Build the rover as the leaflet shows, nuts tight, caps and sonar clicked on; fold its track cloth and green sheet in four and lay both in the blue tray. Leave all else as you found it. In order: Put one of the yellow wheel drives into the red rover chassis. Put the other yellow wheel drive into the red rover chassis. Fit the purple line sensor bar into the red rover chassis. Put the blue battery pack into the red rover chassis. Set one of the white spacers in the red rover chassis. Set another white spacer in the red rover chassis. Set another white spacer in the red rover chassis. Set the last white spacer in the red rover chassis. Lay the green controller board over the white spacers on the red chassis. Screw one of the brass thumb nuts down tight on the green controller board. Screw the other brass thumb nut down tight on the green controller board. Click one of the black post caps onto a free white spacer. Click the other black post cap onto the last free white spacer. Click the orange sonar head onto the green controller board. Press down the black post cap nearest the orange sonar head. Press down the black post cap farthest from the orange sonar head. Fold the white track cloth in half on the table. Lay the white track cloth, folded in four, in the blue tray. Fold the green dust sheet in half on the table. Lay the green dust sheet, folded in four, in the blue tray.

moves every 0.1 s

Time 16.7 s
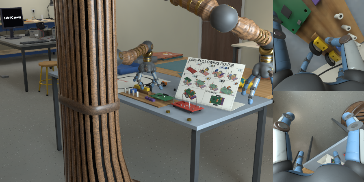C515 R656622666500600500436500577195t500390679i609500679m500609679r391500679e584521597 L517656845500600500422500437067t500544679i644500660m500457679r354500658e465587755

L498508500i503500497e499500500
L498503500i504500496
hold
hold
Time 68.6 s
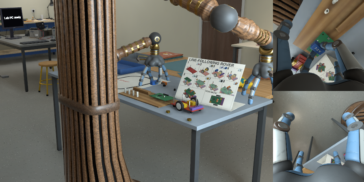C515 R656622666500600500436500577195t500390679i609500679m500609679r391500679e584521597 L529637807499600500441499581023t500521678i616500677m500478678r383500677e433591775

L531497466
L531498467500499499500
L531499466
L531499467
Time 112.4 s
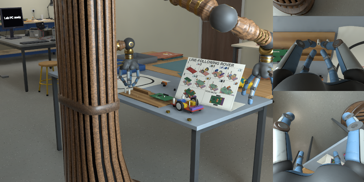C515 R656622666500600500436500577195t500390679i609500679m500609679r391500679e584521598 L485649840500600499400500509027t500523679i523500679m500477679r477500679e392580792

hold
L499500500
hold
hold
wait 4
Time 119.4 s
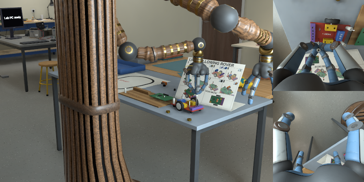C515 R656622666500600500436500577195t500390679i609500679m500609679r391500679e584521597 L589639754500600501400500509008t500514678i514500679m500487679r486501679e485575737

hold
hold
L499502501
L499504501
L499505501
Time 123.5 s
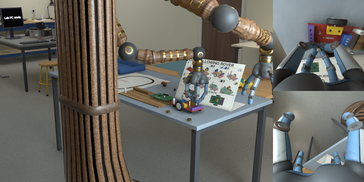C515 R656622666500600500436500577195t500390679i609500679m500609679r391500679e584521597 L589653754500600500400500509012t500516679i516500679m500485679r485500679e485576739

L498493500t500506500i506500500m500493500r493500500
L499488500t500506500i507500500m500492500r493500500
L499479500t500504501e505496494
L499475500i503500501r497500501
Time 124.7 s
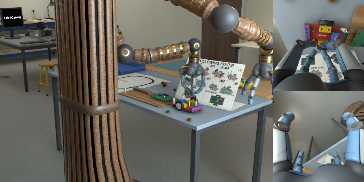C515 R656622666500600500436500577195t500390679i609500679m500609679r391500679e584521597 L582640760501600501400501509026t500523679i523500679m500477678r476500679e478580741

L458497530
L457499531e469514518
L457501531e467513520
L456501531e466512525
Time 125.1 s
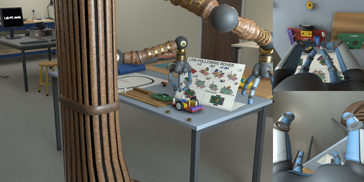C515 R656622666500600500436500577195t500390679i609500679m500609679r391500679e584521597 L564639773501600500400501509026t500523679i523500679m500477678r476500679e463587751

L455500532500500501500
L455500532
L455501532
L455501533
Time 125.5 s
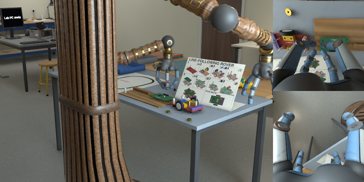C515 R656622666500600500436500577195t500390679i609500679m500609679r391500679e584521597 L544639787500600500400500509026t500523679i523500679m500477678r476500679e444591766

L456501533
L456501533e461498533
L456501533e461495532
L457501533e462493527
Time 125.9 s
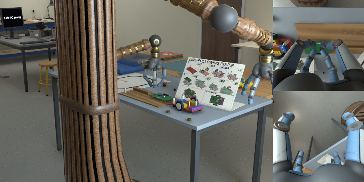C515 R656622666500600500436500577195t500390679i609500679m500609679r391500679e584521597 L525640802500600501400500509026t500523679i523500679m500477678r476500679e425590782

L458501533
L459501533
L459501533
L460501533e468489514
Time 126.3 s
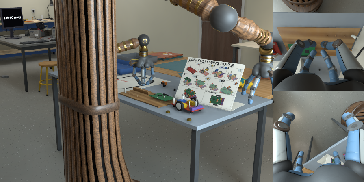C515 R656622666500600500436500577195t500390679i609500679m500609679r391500679e584521597 L507640817500600500400500509026t500523679i523500679m500477678r476500679e408586790

L462501534e471488512
L464501534e474489509
L465502534
L466503533
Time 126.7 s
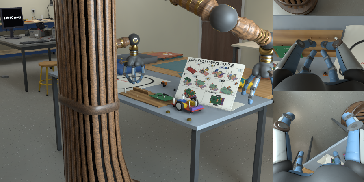C515 R656622666500600500436500577195t500390679i609500679m500609679r391500679e584521597 L492641832500600500400500509026t500523679i523500679m500477678r476500679e395580794

L468507533
L471512532
L477516526e489493505
L483516518
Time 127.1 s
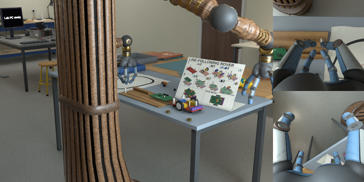C515 R656622666500600500436500577195t500390679i609500679m500609679r391500679e584521597 L480646846500600500400500509026t500523679i523500679m500477678r476500679e388577796

L491510508
hold
hold
L499499500
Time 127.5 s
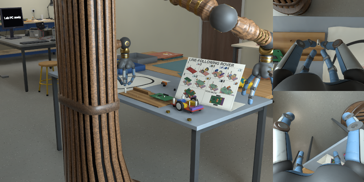C515 R656622666500600500436500577195t500390679i609500679m500609679r391500679e584521598 L478649848500600500400500509026t500523679i523500679m500477678r476500679e387576796

hold
hold
hold
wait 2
L499503500
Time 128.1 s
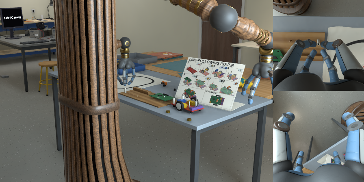C515 R656622666500600500436500577195t500390679i609500679m500609679r391500679e584521598 L478649848500600500400500509026t500523679i523500679m500477678r476500679e387576796

L498507500
L498511500
L499514500
L499516500500500499500
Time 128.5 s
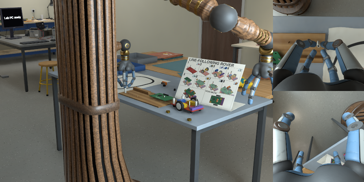C515 R656622666500600500436500577195t500390679i609500679m500609679r391500679e584521598 L478653848499600500400499509026t500523679i523500679m500477678r476500679e388577796

L498515500
L498512500
L499508500
hold
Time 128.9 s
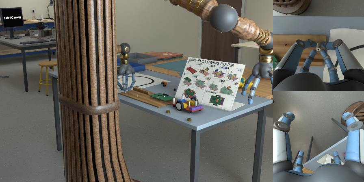C515 R656622666500600500436500577195t500390679i609500679m500609679r391500679e584521598 L478659848500600500400500509026t500523679i523500679m500477678r476500679e388577795

hold
L499500500
hold
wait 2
Lt500495500i494500500m500504501r506500500
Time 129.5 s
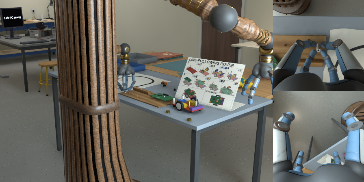C515 R656622666500600500436500577195t500390679i609500679m500609679r391500679e584521598 L478659848500600500400500509026t500523679i523500679m500477678r476500679e388577795

hold
Lt500495500i494500499m500505500r506500499
Lt500495500i494500499m500506499r506500499
Lt500495500i494500500m500506500r506500500
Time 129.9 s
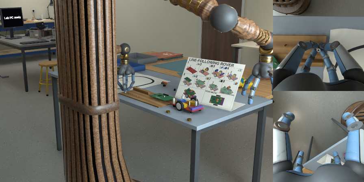C515 R656622666500600500436500577195t500390679i609500679m500609679r391500679e584521598 L478659848500600500400500509013t500516679i516500679m500483679r484500679e388577795

Lt500495500m500505500
Lt500499500i500500499r500500499
Lt500495497i492500495m500507495r508500495
Lt500491494i486500491m500514491r514500491
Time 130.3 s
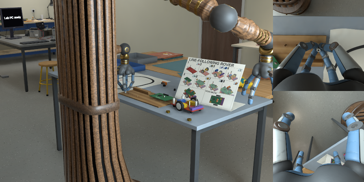C515 R656622666500600500436500577195t500390679i609500679m500609679r391500679e584521598 L478659848500600500400500509010t500514679i515500679m500485679r485500679e388577795

Lt500487492i481500489m500518489r519500489
hold
Lr517500490
Li483499490
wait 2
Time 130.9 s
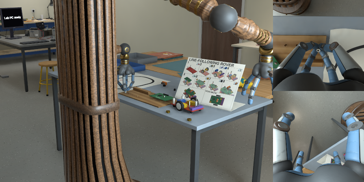C515 R656622666500600500436500577195t500390679i609500679m500609679r391500679e584521598 L478659848500600500400500509008t500513678i514501678m500485678r486500678e388577795

L499488500
L499476500
L501470498
L505467494e501499505
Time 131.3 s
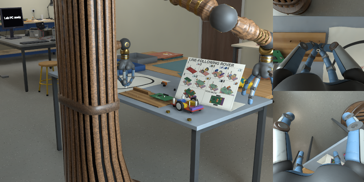C515 R656622666500600500436500577195t500390679i609500679m500609679r391500679e584521598 L478649847501600500400501509008t500513678i514501678m500485678r486500678e387577795

L518469484e510504505
L530475474
L535484469
L535491467
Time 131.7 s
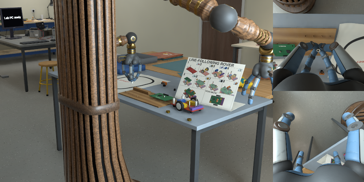C515 R656622666500600500436500577195t500390679i609500679m500609679r391500679e584521598 L492639835501600500400500509008t500513678i514501678m500485678r486500678e394580795

L533496467
L531498468e526509495
L530499468e526509495
L530500468e527510491
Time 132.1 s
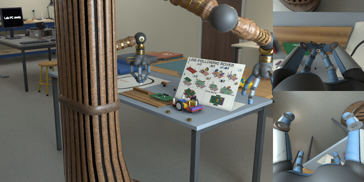C515 R656622666500600500436500577195t500390679i609500679m500609679r391500679e584521597 L506638821500600500400500509008t500513678i514501678m500485678r486500678e406584793

L531500467e529510488
L531499466e530509486
L531499466e531508484
L531499466
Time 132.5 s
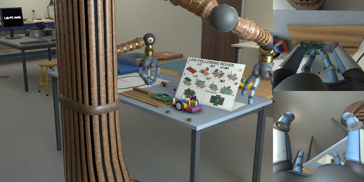C515 R656622666500600500436500577195t500390679i609500679m500609679r391500679e584521597 L521638806500600500400500509008t500513678i514501678m500485678r486500678e418588787

L531499465
L531500465
L531500465
L531499465
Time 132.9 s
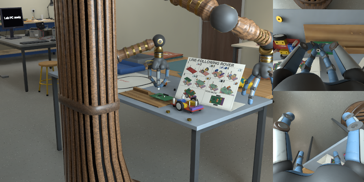C515 R656622666500600500436500577195t500390679i609500679m500609679r391500679e584521597 L535638790500600500400500509008t500513678i514501678m500485678r486500678e432591776

L531499465
L531499465
L531499465
L531499465
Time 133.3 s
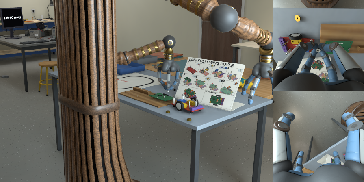C515 R656622666500600500436500577195t500390679i609500679m500609679r391500679e584521597 L549638774500600500400500509008t500513678i514501678m500485678r486500678e447591763

L531499466e531494467
L530499467e531492466
L530499466
L531499468
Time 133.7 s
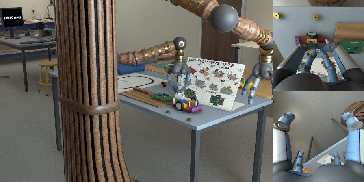C515 R656622666500600500436500577195t500390679i609500679m500609679r391500679e584521597 L564638759500600500400500509008t500513678i514501678m500485678r486500678e460587749

L531499469
L530500470
L523503476
L516506484i483498490m500518489r516499491
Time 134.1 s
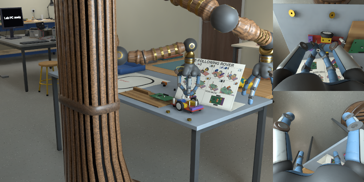C515 R656622666500600500436500577195t500390679i609500679m500609679r391500679e584521597 L576640747499600500400499509008t500513678i514501678m500485678r486500678e472582740

L507505492
hold
hold
hold
